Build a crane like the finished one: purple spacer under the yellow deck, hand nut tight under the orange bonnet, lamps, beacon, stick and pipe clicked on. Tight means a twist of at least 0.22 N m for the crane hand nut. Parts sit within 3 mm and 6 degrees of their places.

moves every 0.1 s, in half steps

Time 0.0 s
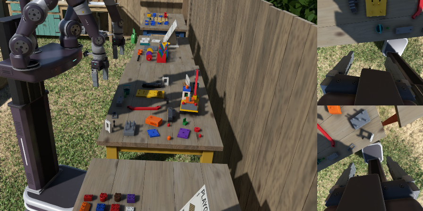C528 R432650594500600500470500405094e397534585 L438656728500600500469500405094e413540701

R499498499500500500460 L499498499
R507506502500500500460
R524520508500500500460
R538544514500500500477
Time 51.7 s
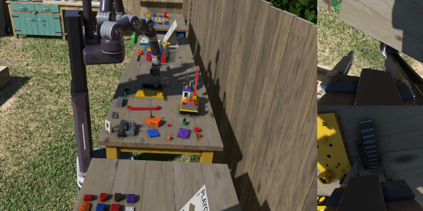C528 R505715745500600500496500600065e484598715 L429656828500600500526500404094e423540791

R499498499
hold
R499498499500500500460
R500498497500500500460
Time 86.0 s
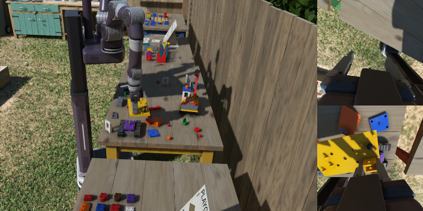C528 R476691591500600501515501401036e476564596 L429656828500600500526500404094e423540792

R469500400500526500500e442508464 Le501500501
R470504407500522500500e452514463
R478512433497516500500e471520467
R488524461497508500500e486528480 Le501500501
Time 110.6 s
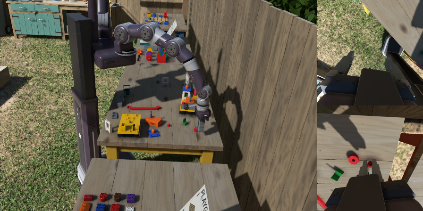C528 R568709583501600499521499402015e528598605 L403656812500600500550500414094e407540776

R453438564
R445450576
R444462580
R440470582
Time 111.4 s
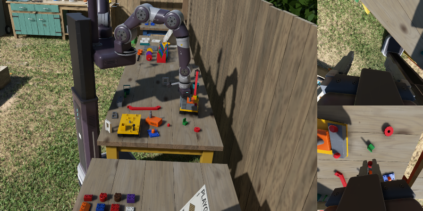C528 R544693617501600500521499402015e525569623 L403656812500600500550500414094e407540776

R447492572
R457500557
R471506539
R485506519
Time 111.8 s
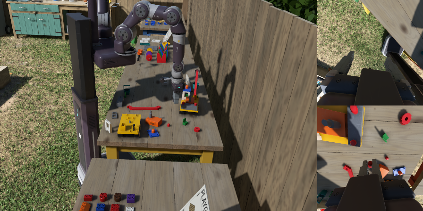C528 R535693629500600499521499402015e524567632 L403656813500600500550500414094e407540776

hold
hold
hold
hold
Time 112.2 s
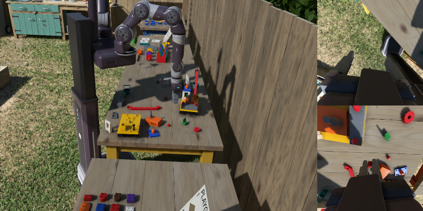C528 R535693630500600500521500402015e524567632 L403656812500600500550500414094e407540776

B493500500
B481499499
B468499499
B457499498
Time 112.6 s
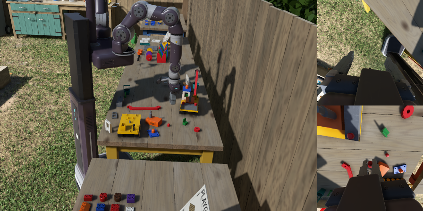C528 R529693627499600499521499402015e517567628 L398657809499600499550500414094e400540771

B448498498
B442498498
B439498498
R501500501 B439498497
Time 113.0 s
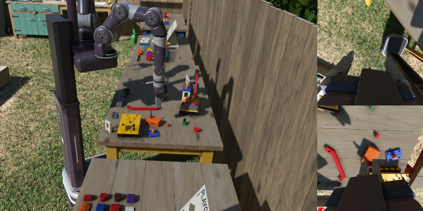C528 R507693612500600500520500402015e496567614 L377656795500600500550500413094e380540758

B443498497
B449498498
B458498499
B469499499
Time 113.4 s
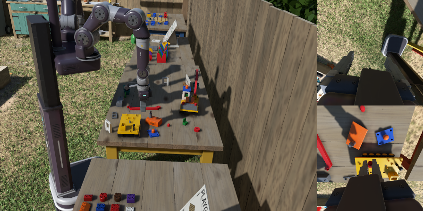C528 R486693599500600500520500402015e476567601 L358656783500600500549500413094e361540746

B481500499
hold
hold
hold
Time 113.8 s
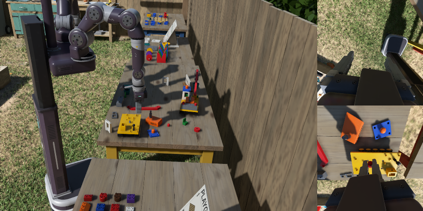C528 R483693596500600500520500402015e472567599 L354656781500600500549500413094e358540744

hold
hold
hold
hold
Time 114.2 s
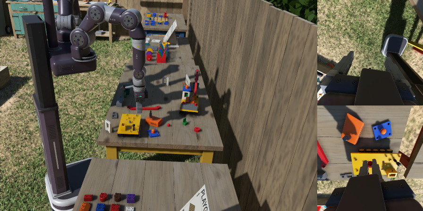C528 R483693596500600500520500402015e472567599 L355656781500600500549500413094e358540744

hold
hold
R499478501
R493460507
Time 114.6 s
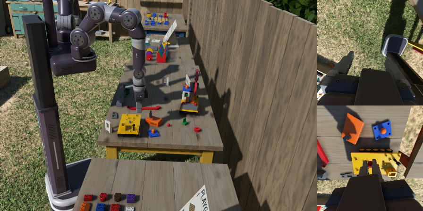C528 R483691597500600499520500402015e472565599 L355656781500600500549500413094e358540744

R481468529500502500500
R467484553501504501500e500482541 Le501500499
R457494568500506500500e501490557
R448502579500506500500e491498572
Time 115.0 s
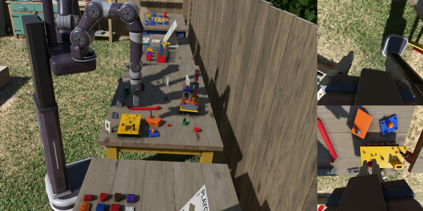C528 R477687607500600500517500401015e469560608 L355656781500600500549500413094e358540744

R444506586500508500500e478504584 Le499504499
R442506590500510500500e476506591
R444508592501508501500e477508596
R444512589503508500500
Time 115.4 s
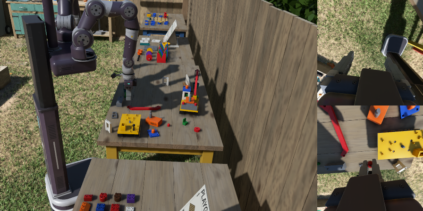C528 R464688627500600498511498401015e465561628 L355656781500600500549500413094e358540744

R445514590503510500500
R445516590503510500500
R445520588503508500500
R447526586503508500500
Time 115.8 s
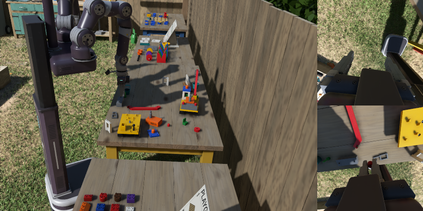C528 R452692647501600499504499400015e454565650 L355656781500600500549500413094e358540744

R450534581503508500500
R457546568503506503500
R472552549503506503500
R485550525
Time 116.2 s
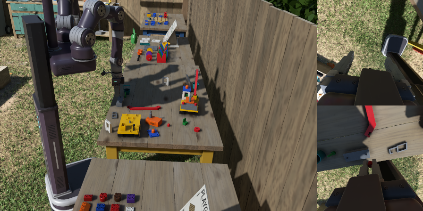C528 R443702662500600499498499400015e443575663 L355656781500600500549500413094e358540744

R494536508
hold
R500502497501500499500
hold
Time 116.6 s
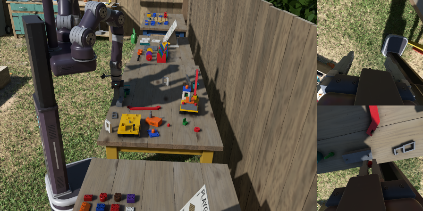C528 R442706664500600500498500400015e443579665 L355656781500600500549500413094e358540744

hold
hold
hold
hold
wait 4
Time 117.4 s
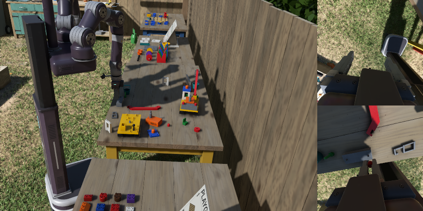C528 R442706664500600500498500400015e443579665 L355656781500600500549500413094e358540744

R513508499500498500500
R523516503
R517518503500498500500
R507514499
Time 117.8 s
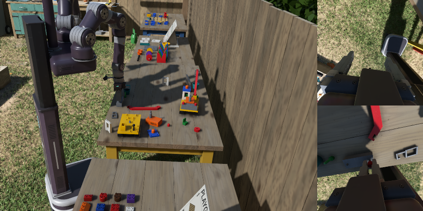C528 R446710664500600499499499400015e446582665 L355656781500600500549500413094e358540744

R501508499
hold
hold
hold
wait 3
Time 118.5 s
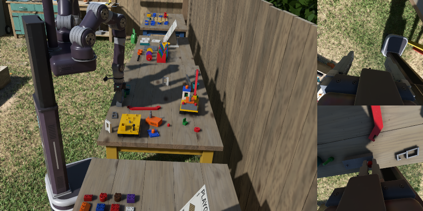C528 R446711664500600500499500400015e446584665 L355656781500600500549500413094e358540744

R500506497
R499512499
R499508499503500500500
hold
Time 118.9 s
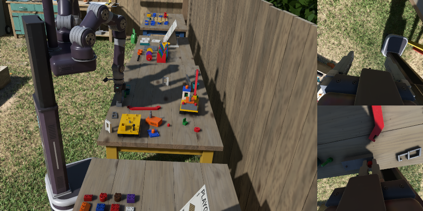C528 R446713665500600500499500400015e446585665 L355656781500600500549500413094e358540744

hold
hold
R500506497
R500514497
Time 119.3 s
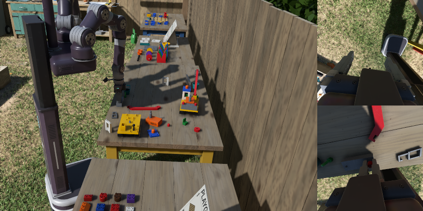C528 R446713664500600500499500400015e446586665 L355656781500600500549500413094e358540744

R501518499
R500520497
R500522497
hold
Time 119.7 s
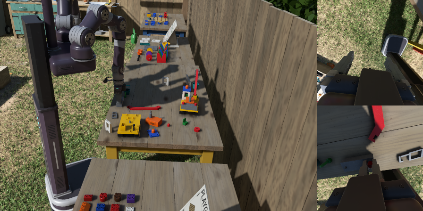C528 R446714664500600501499501400015e446587665 L354656781500600500549500413094e358540744

hold
hold
hold
R500512497
R500504497
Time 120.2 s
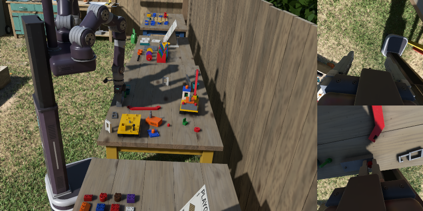C528 R446714664500600501499501400015e446587665 L354656781500600500549500413094e358540744

R500496497
R499490499
R499490499
hold
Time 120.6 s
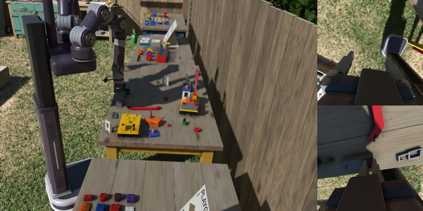C528 R446713665500600501499501400015e446586665 L355656781500600500549500413094e358540744

hold
R500498497
hold
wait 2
R499496499
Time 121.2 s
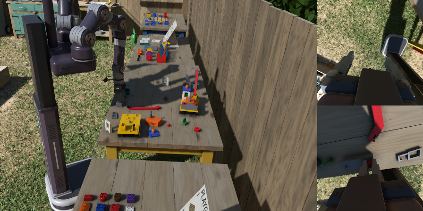C528 R446712664500600501499501400015e446585665 L355656781500600500549500413094e358540744

R499492499
hold
R500498497
hold
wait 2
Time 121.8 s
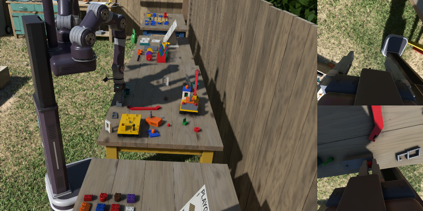C528 R446712664500600501499501400015e446585665 L355656781500600500549500413094e358540744

R499508499
R499516499
R500512497
R500502497500500500511
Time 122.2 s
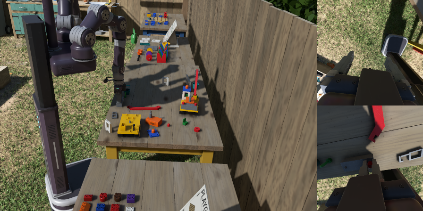C528 R446714664500600500499500400015e446587665 L355656781500600500549500413094e358540744

hold
hold
hold
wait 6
R500484497
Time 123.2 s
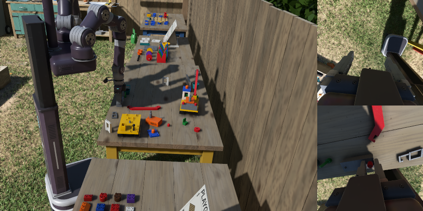C528 R446714664500600500499500400026e446587665 L355656781500600500549500413094e358540744

R500472497
R500474500
R500482500
hold
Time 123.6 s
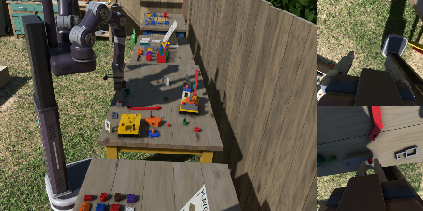C528 R446709665500600500499500400026e446582664 L355656781500600500549500413094e358540744

R500498497
R500498497500500500474
R500498497
hold
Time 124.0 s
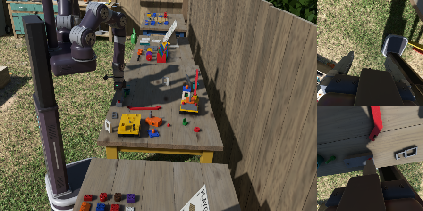C528 R446709664500600500499500400000e446582664 L355656781500600500549500413094e358540744

hold
R499500499
R499506499
R500510497
R500512497
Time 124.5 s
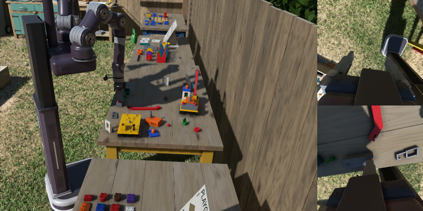C528 R446710665500600500499500400000e446583664 L355656781500600500549500413094e358540744

R500512497
R500518497
R500524497
hold
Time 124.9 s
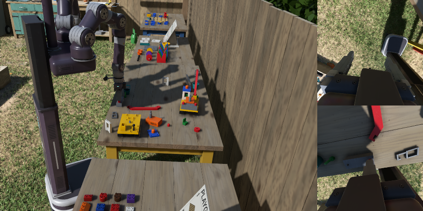C528 R446710665500600500499500400000e446583664 L354656781500600500549500413094e358540744

hold
R500516497
R500508497
R500498497
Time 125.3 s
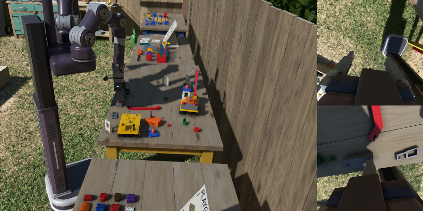C528 R446710665500600500499500400000e446583664 L354656781500600500549500413094e358540744

R500490497
hold
hold
hold
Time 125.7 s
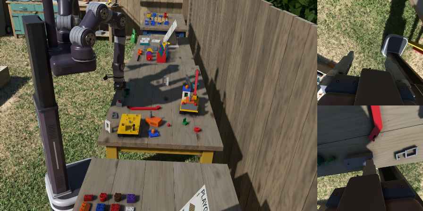C528 R446709664500600500499500400000e446582664 L355656781500600500549500413094e358540744

R499498499
hold
R499492499
R499488499500500500527
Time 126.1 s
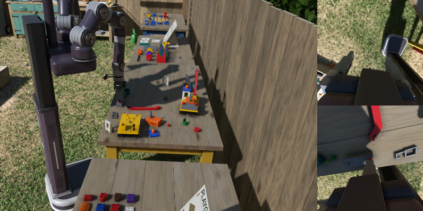C528 R446708665500600500499500400000e446581664 L355656781500600500549500413094e358540744

R500492497
hold
hold
hold
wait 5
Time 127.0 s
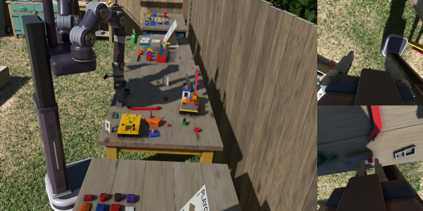C528 R446707664500600500499500400027e446580664 L355656781500600500549500413094e358540744

R499508499
R499516499
R500518497
R500516497
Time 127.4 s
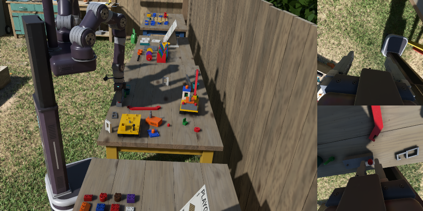C528 R446711664500600500499500400027e446583664 L355656781500600500549500413094e358540744

R500516497
R499514499
R497508497
hold
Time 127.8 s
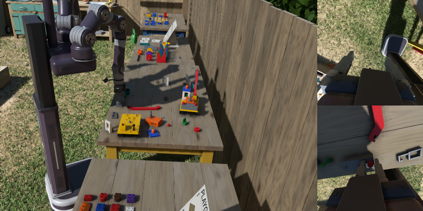C528 R446713664500600500499500400027e446586665 L355656781500600500549500413094e358540744

hold
R500500497501500499473
hold
hold
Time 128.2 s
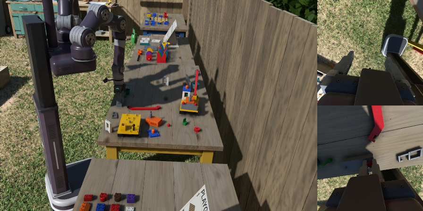C528 R446713664500600500499500400015e446586665 L355656781500600500549500413094e358540744

hold
hold
hold
R500502500
R500504500
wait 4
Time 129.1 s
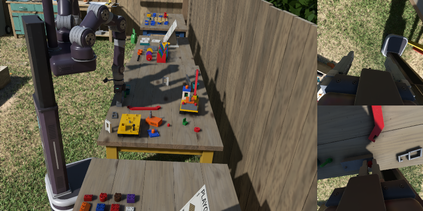C528 R446713664500600500499500400015e446586665 L355656781500600500549500413094e358540744

hold
R501496499
R501490499
R499490499
hold
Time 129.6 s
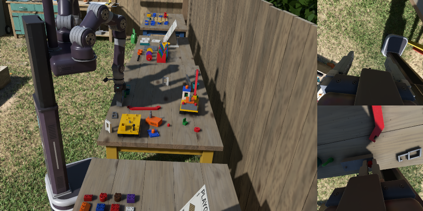C528 R446712665500600500499500400015e446585665 L355656781500600500549500413094e358540744

hold
R500498497
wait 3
R499502496
R499506496
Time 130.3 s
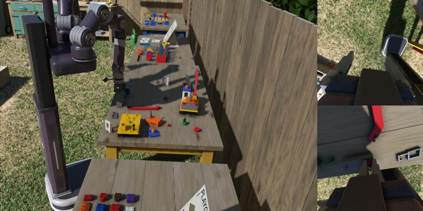C528 R446712664500600500499500400015e446585665 L355656781500600500549500413094e358540744

R499504499
R500500500500500500510
R500500500500500500508
hold
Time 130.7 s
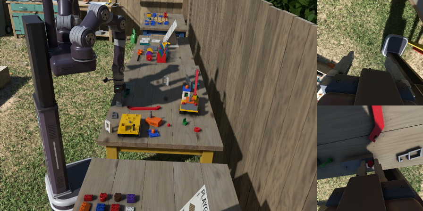C528 R446713665500600500499500400024e446586665 L355656781500600500549500413094e358540744

hold
R500496497
R500488497
R500478497
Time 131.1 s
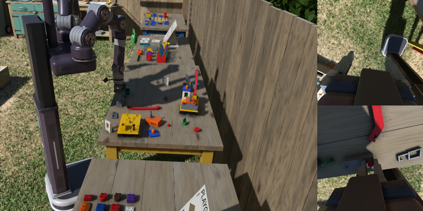C528 R446712665500600500499500400023e446585665 L355656781500600500549500413094e358540744

R499468496
R497464497
R499466499
R500472497
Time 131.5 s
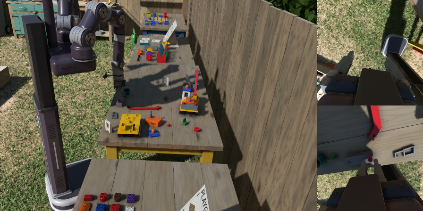C528 R446705665500600500499500400023e445578664 L355656781500600500549500413094e358540744

R500484497
hold
hold
hold
hold
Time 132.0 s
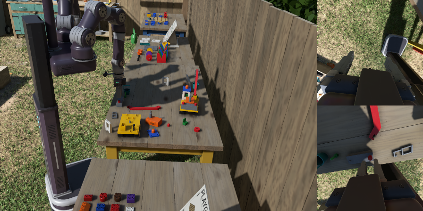C528 R446703665500600500499500400023e445576663 L355656781500600500549500413094e358540744

Re507500507 Le500500500
Re515500519 Le501500499
Re518502525 Le501502499
Re519502526 Le501502499
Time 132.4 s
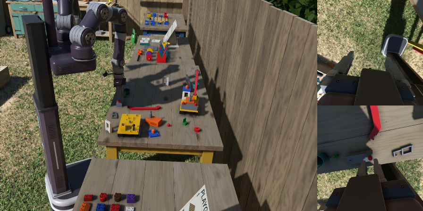C528 R446703665500600500499500400023e447576667 L355656781500600500549500413094e358540743

hold
hold
hold
hold
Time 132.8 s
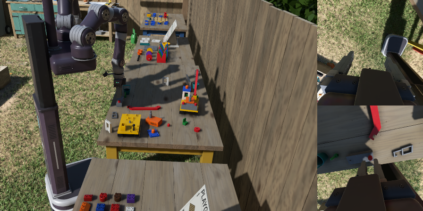C528 R446703664500600500499500400023e449576669 L355656781500600500549500413094e358540743

hold
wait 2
R512484489500500500511
R525468479500498500500
R543466464500496500500
